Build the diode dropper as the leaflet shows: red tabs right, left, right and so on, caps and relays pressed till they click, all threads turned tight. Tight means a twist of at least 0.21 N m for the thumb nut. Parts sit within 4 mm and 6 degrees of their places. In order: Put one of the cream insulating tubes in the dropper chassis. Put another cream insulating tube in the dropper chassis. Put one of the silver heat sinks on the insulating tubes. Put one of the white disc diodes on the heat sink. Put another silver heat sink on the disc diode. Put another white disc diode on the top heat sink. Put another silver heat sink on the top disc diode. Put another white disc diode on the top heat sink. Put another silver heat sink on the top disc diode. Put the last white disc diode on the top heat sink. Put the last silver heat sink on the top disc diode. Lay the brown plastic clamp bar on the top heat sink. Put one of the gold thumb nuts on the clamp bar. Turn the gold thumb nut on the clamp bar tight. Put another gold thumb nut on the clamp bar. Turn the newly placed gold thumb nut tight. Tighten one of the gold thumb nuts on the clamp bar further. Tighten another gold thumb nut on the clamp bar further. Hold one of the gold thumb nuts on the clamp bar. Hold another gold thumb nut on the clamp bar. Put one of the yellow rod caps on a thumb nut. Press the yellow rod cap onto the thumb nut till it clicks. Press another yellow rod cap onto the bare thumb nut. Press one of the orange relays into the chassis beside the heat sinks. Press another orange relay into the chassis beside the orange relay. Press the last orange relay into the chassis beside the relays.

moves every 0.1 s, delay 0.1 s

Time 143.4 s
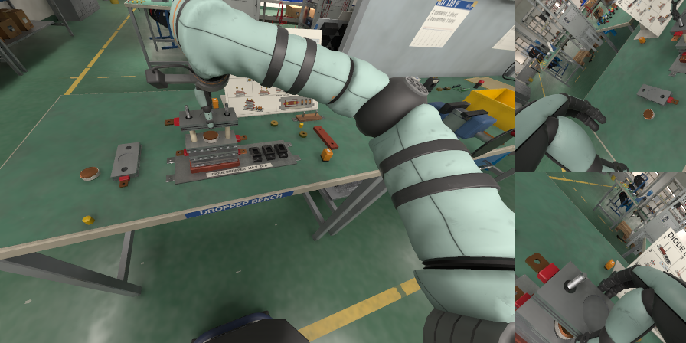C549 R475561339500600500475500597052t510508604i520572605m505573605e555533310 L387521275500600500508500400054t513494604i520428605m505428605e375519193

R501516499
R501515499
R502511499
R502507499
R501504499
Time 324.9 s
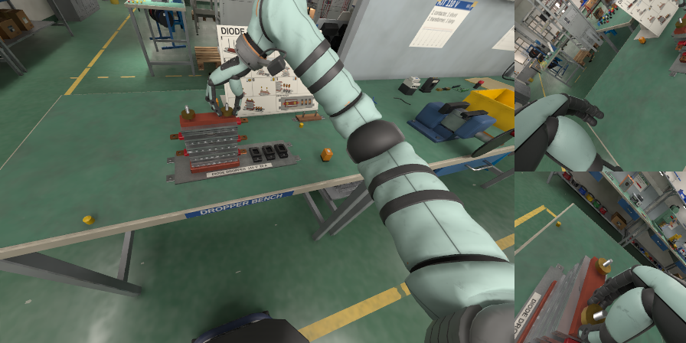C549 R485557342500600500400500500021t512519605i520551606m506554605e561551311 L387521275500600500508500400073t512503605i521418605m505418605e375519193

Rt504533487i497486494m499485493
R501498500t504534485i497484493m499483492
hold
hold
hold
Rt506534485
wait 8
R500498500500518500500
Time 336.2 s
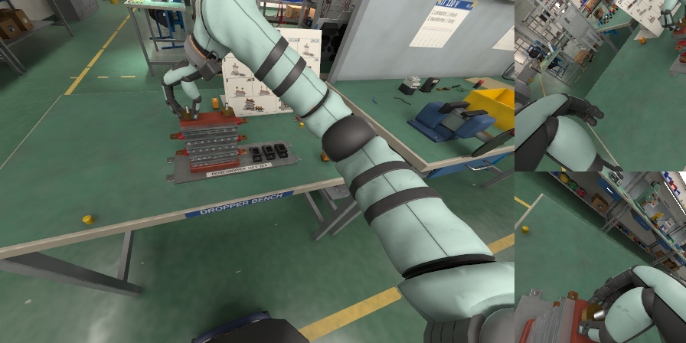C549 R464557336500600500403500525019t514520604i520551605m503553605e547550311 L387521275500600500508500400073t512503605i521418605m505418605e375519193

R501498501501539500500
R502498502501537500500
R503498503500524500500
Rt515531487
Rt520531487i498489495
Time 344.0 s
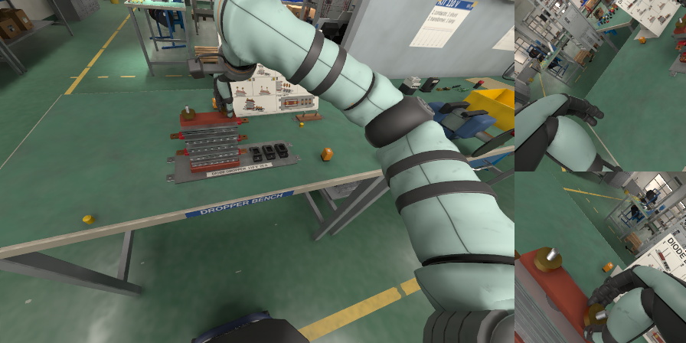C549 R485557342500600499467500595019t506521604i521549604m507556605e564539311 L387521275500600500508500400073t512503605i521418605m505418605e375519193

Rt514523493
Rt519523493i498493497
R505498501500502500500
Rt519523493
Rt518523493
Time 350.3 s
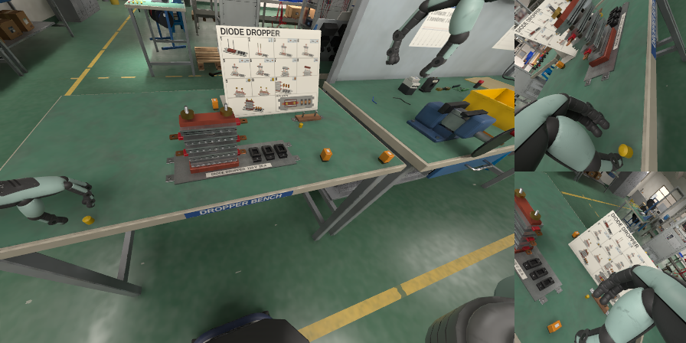C549 R564521328500600500452500588043t512512605i520567605m506567605e618524271 L415588289500600500453500412032t512483604i520438606m505438605e372525205

hold
hold
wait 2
R499499499
hold
hold
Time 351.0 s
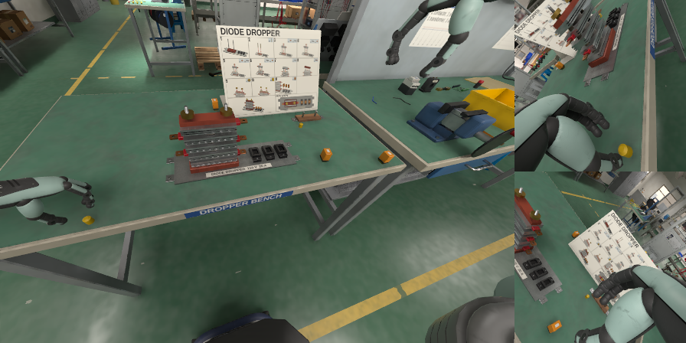C549 R564521328500600500452500588043t512512605i520567605m506567605e618524271 L415588289500600500452500412032t512483604i520438606m505438605e372525205

hold
L500504499
L500510499
L500514499
L500516500501499499500
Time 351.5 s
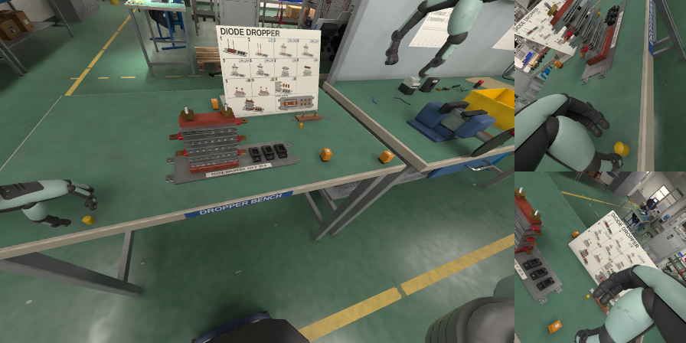C549 R564521328500600500452500588043t512512605i520567605m506567605e618524271 L415591289500600500452500412032t512483604i520438606m505438605e372525206

L500514499
L500510499500500500500
L500506499
L500503499
hold
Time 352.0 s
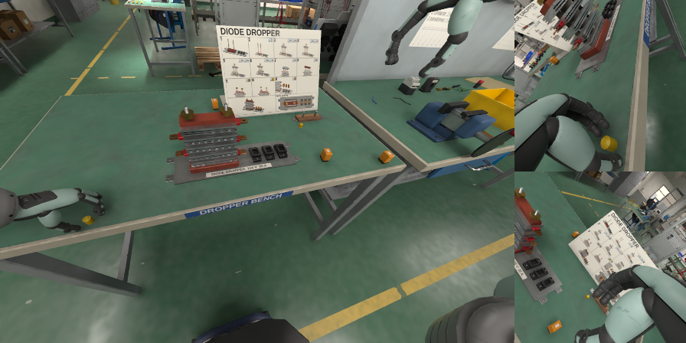C549 R564521328500600500452500588043t512512605i520567605m506567605e618524271 L415598289500600500453500412032t512483604i520438606m505438605e372527208

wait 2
Lt501495500i500506500m500505500
hold
Lt500495500i500506500m500505500
Lt500495500i500506500m500505500
Lt500496500i500506500m500505500
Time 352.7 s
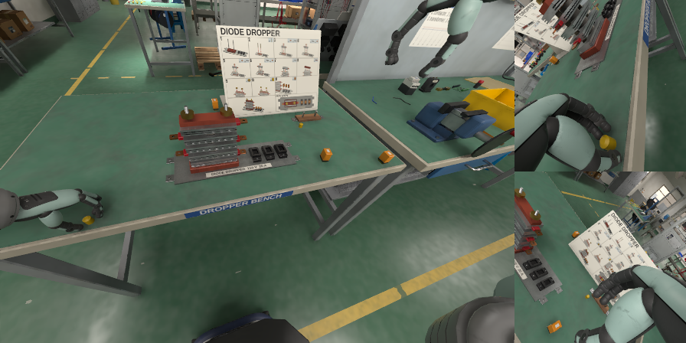C549 R564521328500600500452500588043t512512605i520567605m506567605e618524271 L415598289500600500453500412022t513478604i520444606m505443605e372527208

Lt500496500i500506500m500505500
Lt500496500i500506500m500505500
Lt500496500i500506500m500505500
Lt500495500i500507500m500505500
Lt500499499i499503499m500501499
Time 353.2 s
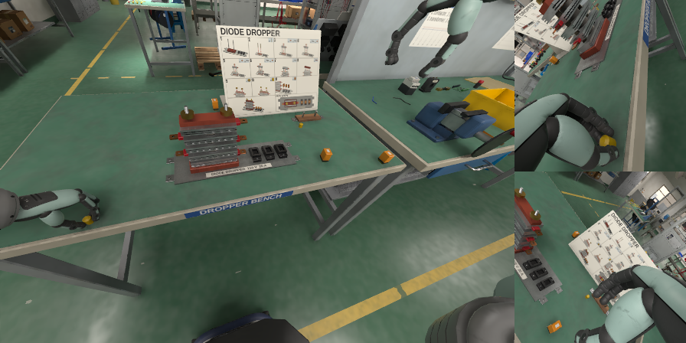C549 R564521328500600500452500588043t512512605i520567605m506567605e618524271 L415598289500600500453500412010t513473605i521452606m505450606e372527208

Lt500494498i499503498m500502498
Lt501490496i498504497m500504497
Lt501490497
Lm500504499
Li499504499
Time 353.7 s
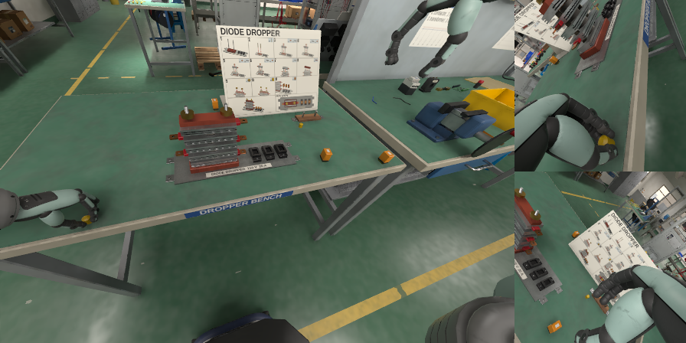C549 R564521328500600500452500588043t512512605i520567605m506567605e618524271 L415598289500600500453500412007t513472604i520454605m505451605e372527208

Lm500505498
hold
hold
Lm500504498
hold
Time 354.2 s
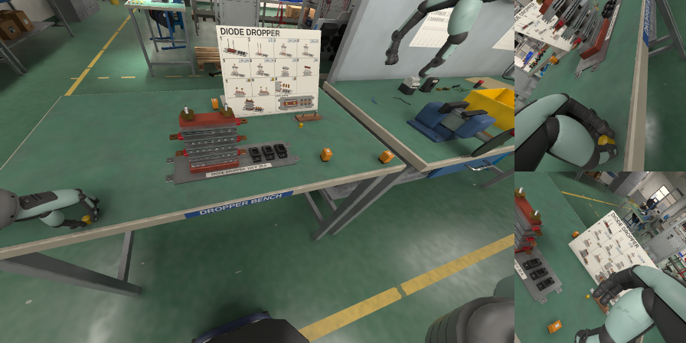C549 R564521328500600500452500588043t512512605i520567605m506567605e618524271 L415598289500600500453500412007t513471604i520454606m505451605e372527208

hold
hold
hold
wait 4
L501493499
L501485500
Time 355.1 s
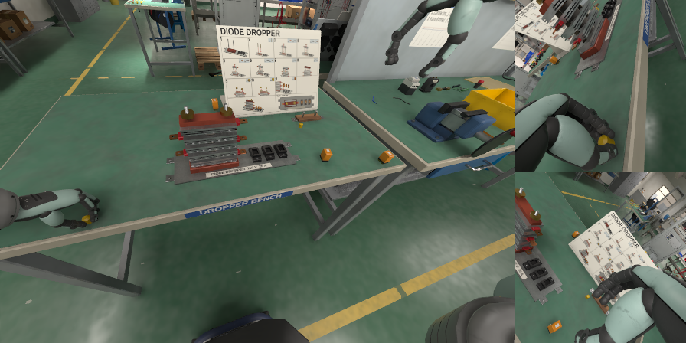C549 R564521328500600500452500588043t512512605i520567605m506567605e618524271 L415597289500600500453500412007t513471604i520454606m505450605e372527208

L504478502500498500500
L508472506500496500500
L516468514500493500500
L522467521500490500500e508484526
L527467525500488500500e512480533
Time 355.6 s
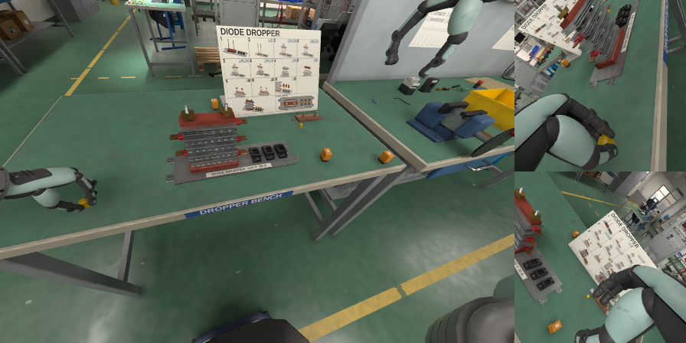C549 R564521328500600500453500588043t512512605i520567605m506567605e618524271 L420584294500600500460500408007t513471604i520454606m505450605e373524210

L530468527500487500500e516479537
L531470528501487500500
L531470528501486500500
L531469528501486500500
L530469528501486500500
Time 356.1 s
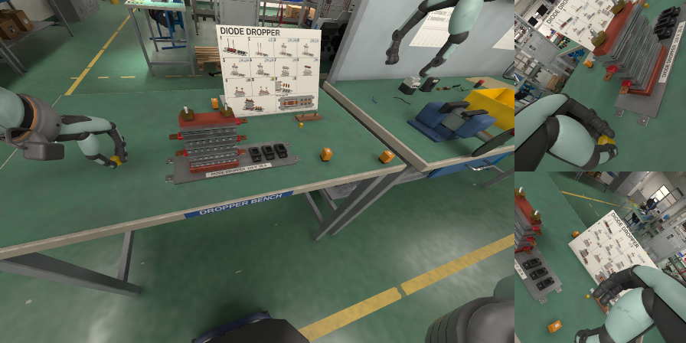C549 R564521328500600500453500588043t512512605i520567605m506567605e618524271 L437567309500600500485500401007t513471604i520454606m505450605e383512229

L530470527500486500500
L530470527500486500500e540477529
L529471526501487500500
L528472525501488500500
L525476522501489500500
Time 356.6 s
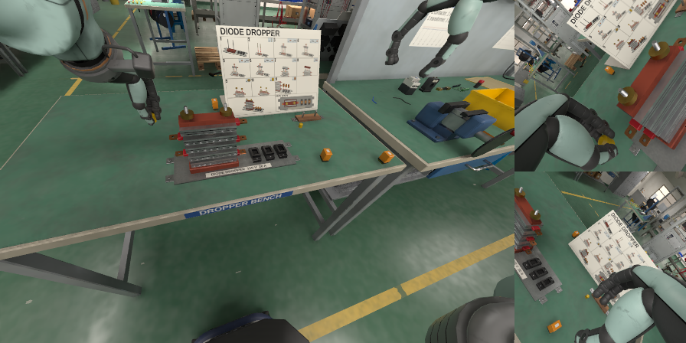C549 R564521328500600500453500588043t512512605i520567605m506567605e618524271 L453552325500600499511499401007t513471604i520454606m505450605e403499245

L521479520501490500500
L517483517501491500500
L514489513501493500500
L510496508501496500500
L505502504501498500500
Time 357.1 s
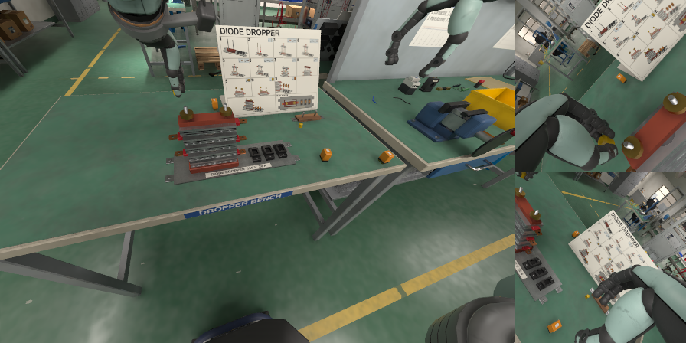C549 R564521327500600500453500588043t512512605i520567605m506567605e618524271 L464544335500600499527499404007t513471604i520454606m505450605e421495254

L501503501
hold
hold
L499498498
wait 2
L498499498
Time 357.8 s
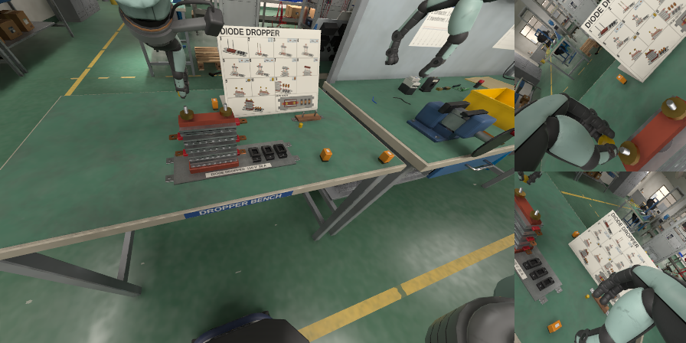C549 R564521327500600500452500588043t512512605i520567605m506567605e618524271 L465545336500600500528500404007t513471604i520454606m505450605e423496255

hold
L498498498
hold
hold
hold
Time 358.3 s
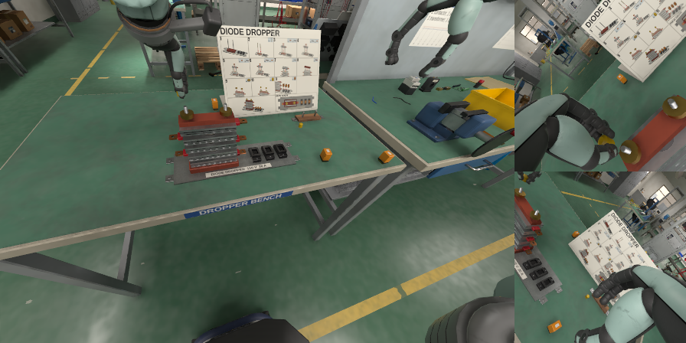C549 R564521327500600500452500588043t512512605i520567605m506567605e618524271 L464545336500600500528500404007t513471604i520454606m505450605e422496255

L500502499501499500500
L501505498502499500500
L501506497502500500500
L501506498
L501506498501500500500
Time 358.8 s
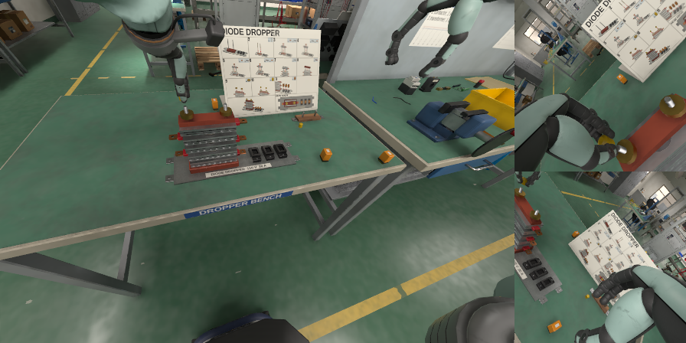C549 R564521327500600500452500588043t512512605i520567605m506567605e618524271 L465547336500600502529502404007t513471604i520454606m505450605e422496255

L500506498
L500506498
L499505499
L499503499
L499502498
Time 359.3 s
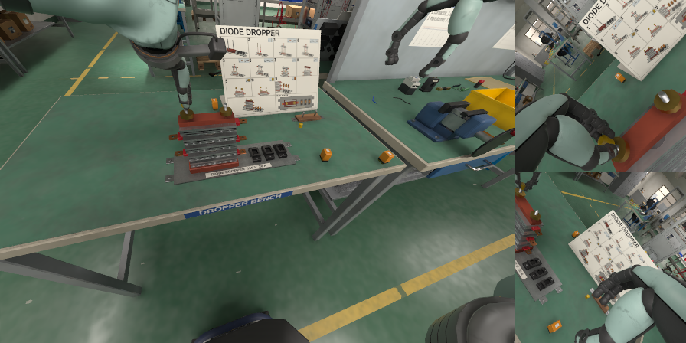C549 R564521327500600500452500588043t512512605i520567605m506567605e618524271 L465551336500600503529503404007t513471604i520454606m505450605e422497256

hold
hold
hold
L500499498t500500501i500502499m500501500
Lt500493498i499505498m500504498
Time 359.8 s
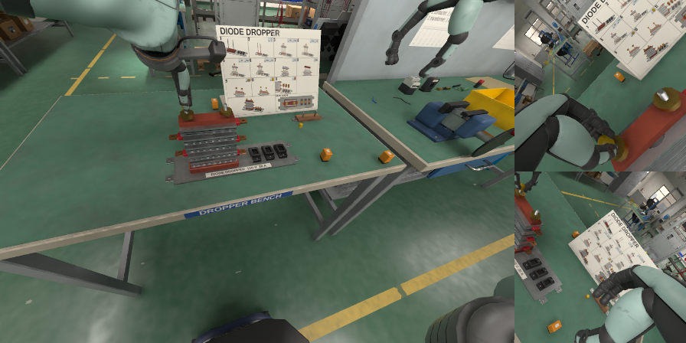C549 R564521327500600500452500588043t512512605i520567605m506567605e618524271 L465552336500600503529503404007t513471604i520454606m505450605e422497256

Lt501486495i498508497m500507497
L500500498t502481493i498509497m499509496
Li498508497m499510496
L499500499m499511495
L499501499i498507497
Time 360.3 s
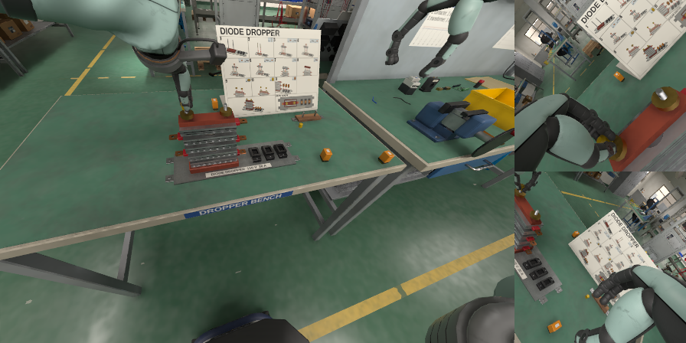C549 R564521327500600500452500588043t512512605i520567605m506567605e618524271 L465552336500600503529503404003t513469604i520457605m505449606e422497256

L499502499
L499503498
L499504498
L499505499
L499505499
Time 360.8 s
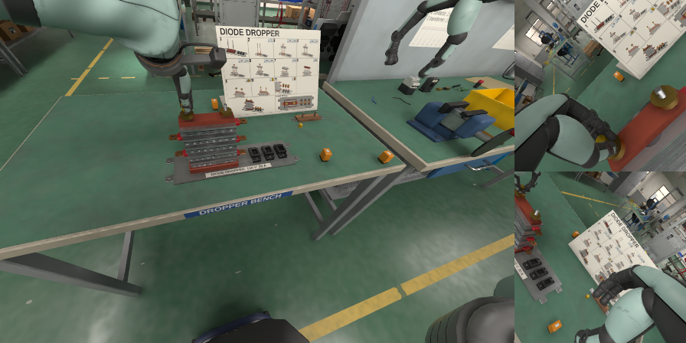C549 R564521328500600500452500588043t512512605i520567605m506567605e618524271 L465554336500600503529503404002t514469604i520458605m505450605e422498257

hold
hold
L498500498t499485494i499504499
L498497498
L499495499
